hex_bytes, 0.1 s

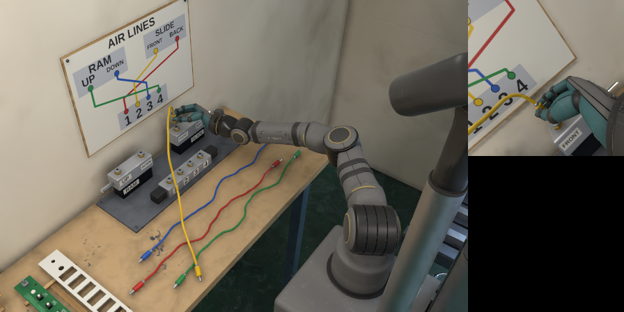R -177 904 1154, -98 7 -17, -17 -1 98, 8, tips 12 28 104, 17 48 105, 3 49 105. Base. Camera 1900, 0 68 73, 100 0 0

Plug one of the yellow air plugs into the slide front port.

7FA8057F080986F88AFFF800800800800800800800800800800800800
